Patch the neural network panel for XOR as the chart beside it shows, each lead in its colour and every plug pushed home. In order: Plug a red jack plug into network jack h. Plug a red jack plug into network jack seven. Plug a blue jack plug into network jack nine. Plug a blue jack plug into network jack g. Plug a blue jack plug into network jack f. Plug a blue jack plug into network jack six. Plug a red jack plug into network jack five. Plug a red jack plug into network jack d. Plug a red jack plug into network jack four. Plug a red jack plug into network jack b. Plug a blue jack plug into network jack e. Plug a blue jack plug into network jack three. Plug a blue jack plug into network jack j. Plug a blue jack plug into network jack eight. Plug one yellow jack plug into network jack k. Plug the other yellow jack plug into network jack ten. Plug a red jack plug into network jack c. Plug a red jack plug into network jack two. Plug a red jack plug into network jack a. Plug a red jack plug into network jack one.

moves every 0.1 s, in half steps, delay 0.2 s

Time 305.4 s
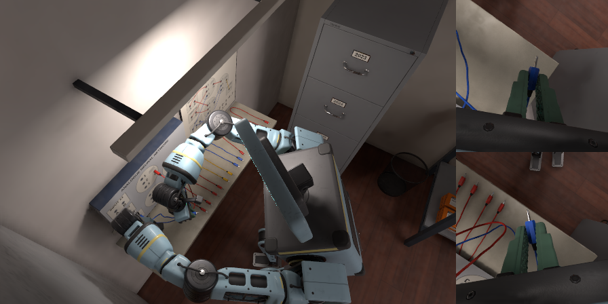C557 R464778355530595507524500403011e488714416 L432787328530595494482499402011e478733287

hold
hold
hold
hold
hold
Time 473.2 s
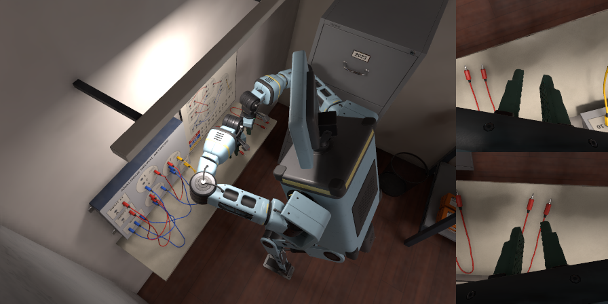C557 R528798473508600498469500405022e587745519 L507793435503600492411499455022e477739367

B500493494
hold
hold
hold
hold
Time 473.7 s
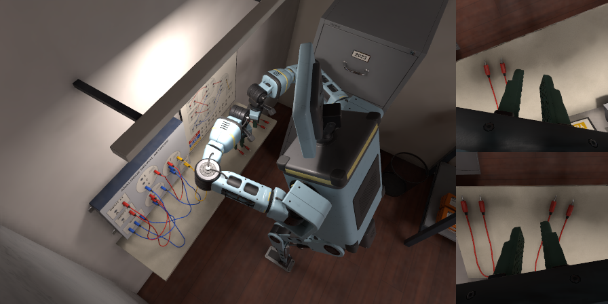C557 R535798482508600497466500406022e595745525 L512793445503600492409499459022e480739378

hold
R502506503499502498500 L502508506497494499500
R505514507498504494503 L505520511493488497500
R507526514494508487500 L510540522487480492500
R511538519491514484500 L513556533482470488503
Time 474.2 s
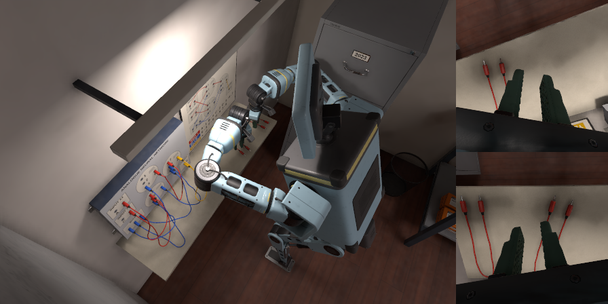C557 R535798481508600497465500406022e595745525 L512794445503600491410499457022e480739378

R515550526490518478500 L517572542477460484500
R516554530487518475506 L518580548475454481503
R516558530486520476500 L520586550477452477500
R518558529484520477500 L521586549480454475500
R516552528485518479500 L521578544484458477500
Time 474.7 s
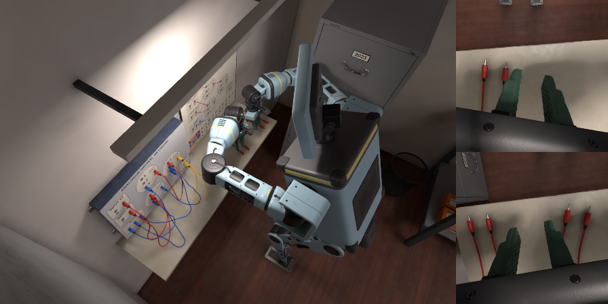C557 R538809487524596487454500411031e596752525 L516810454521595477427500432026e486750392

R513542523489514484500 L516564538486464480500
R509528516492510488500 L510544525493474486500
R506518508495506493503 L506528515496484491500
R502508503498504497500 L503514508
hold
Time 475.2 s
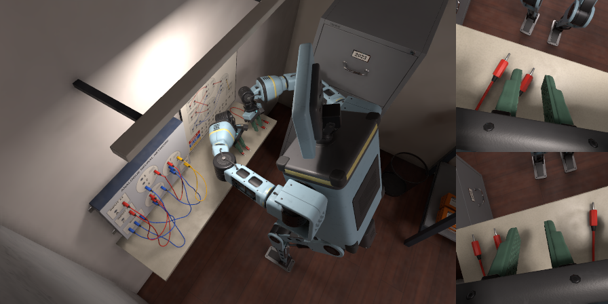C557 R542821494538588472441500419031e596760524 L520828465547585475455499411026e497766402

hold
hold
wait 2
L500512500
L500524500
L500534500
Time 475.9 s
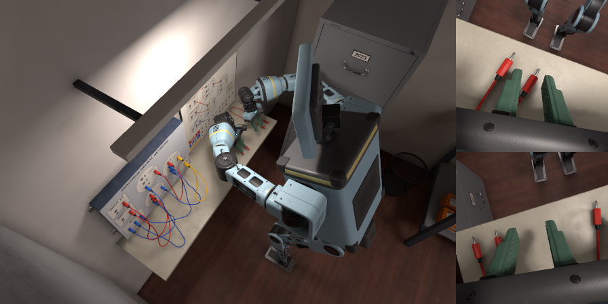C557 R543822494539587470440500420034e596760524 L521830466550584476458500409026e498767403

L497536502500502500500
L497528502
L497516502
hold
hold
